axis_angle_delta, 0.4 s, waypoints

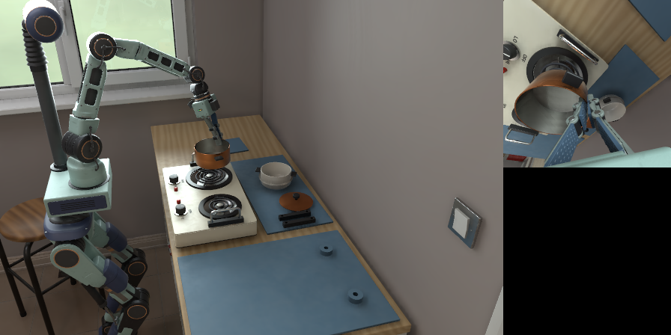R 545 62 206, 28 -20 -94, 61 79 1, 4. Base. Camera 268 -1572 1009, 21 84 -49, 97 -25 0

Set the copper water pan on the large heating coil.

position: -1.0 -0.7 -4.8; rotation: -0.06 0.04 -1.00 8.3; gripper: 0.0
base: 0.0 0.0 0.0
